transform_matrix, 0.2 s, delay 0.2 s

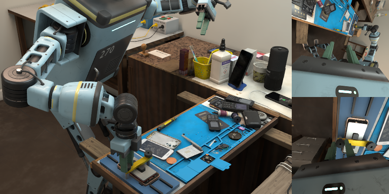R 455 -432 828, -1 0 -100, -7 100 1, 27. L 412 225 1089, 9 -72 -69, -14 -70 70, 41. Base. Camera 945 -1145 1535, -45 76 -47, 86 51 0
right matrix: -0.997 -0.071 -0.010 0.455 -0.071 0.997 0.004 -0.432 0.009 0.005 -1.000 0.828; gripper: 0.027
left matrix: 0.986 -0.137 0.090 0.412 -0.032 -0.697 -0.717 0.225 0.161 0.704 -0.692 1.089; gripper: 0.041
base: 0.000 0.000 0.000

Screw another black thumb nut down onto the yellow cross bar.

right matrix: -0.705 0.709 -0.013 0.455 0.709 0.705 0.003 -0.432 0.011 -0.007 -1.000 0.828; gripper: 0.000
left matrix: 0.986 -0.137 0.090 0.412 -0.032 -0.697 -0.716 0.225 0.161 0.704 -0.692 1.089
